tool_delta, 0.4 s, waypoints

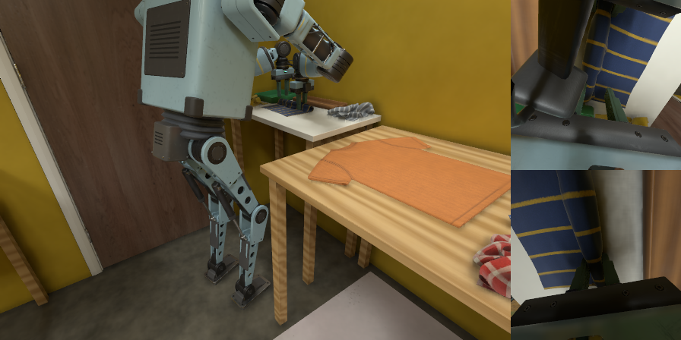R 206 310 1291, 0 100 0, 85 0 53, 23. L 126 262 1393, 0 100 0, -86 0 -52, 34. Base. Camera 1127, -3 44 90, 100 6 0

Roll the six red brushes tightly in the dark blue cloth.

R500500500500500500499 L493532499500500500496 B500500500
